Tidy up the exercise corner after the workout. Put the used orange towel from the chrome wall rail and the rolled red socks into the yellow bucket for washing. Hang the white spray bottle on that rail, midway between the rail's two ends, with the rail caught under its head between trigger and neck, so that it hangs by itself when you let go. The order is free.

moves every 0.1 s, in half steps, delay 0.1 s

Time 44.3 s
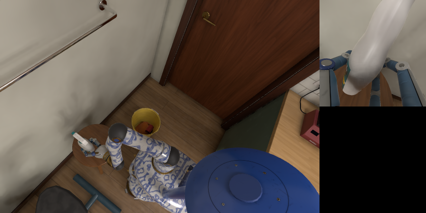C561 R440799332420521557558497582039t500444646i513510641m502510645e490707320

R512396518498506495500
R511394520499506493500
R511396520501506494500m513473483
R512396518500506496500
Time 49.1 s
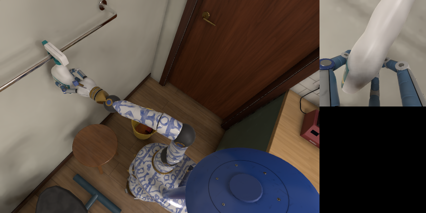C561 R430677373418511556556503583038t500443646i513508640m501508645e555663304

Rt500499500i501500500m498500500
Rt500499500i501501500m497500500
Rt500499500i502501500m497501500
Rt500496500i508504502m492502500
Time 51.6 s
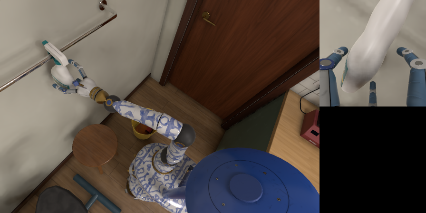C561 R430677373418511555556503583124t500429647i560535647m440535647e555663304

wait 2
R503500497
R523500484
R544500469
R560500459
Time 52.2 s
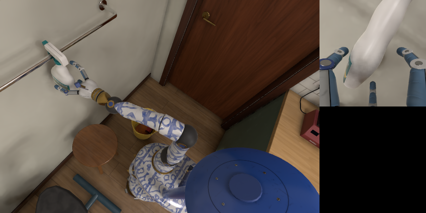C561 R433677370418511555556503583124t500429647i560535647m440535647e557663303

R567506453
R576514448
R580520444501500498500
R572522451
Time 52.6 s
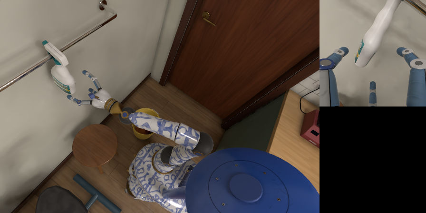C561 R449679359417511555556503583124t500429647i560535647m440535647e573663296

R556520463
R529512480
R510506493
hold
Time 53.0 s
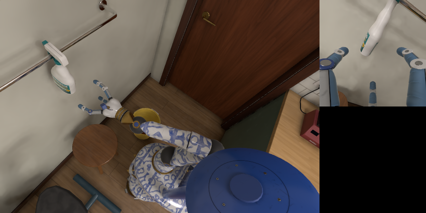C561 R458682352417511555556503583124t500429647i560535647m440535647e586667290

hold
hold
hold
hold
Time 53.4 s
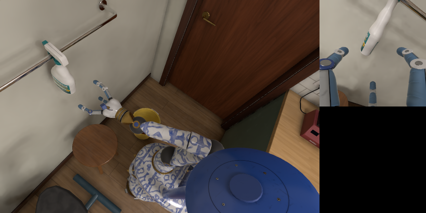C561 R458682352417511555556503583124t500429647i560535647m440535647e586667290

hold
hold
hold
hold
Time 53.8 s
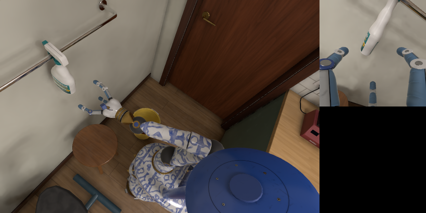C561 R458682352417511555556503583124t500429647i560535647m440535647e586667290

hold
hold
hold
hold
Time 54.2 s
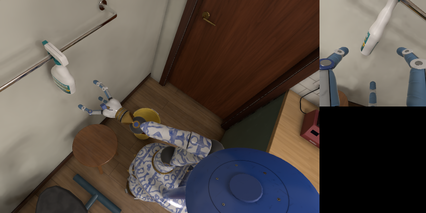C561 R458682352417511555556503583124t500429647i560535647m440535647e586667290

done
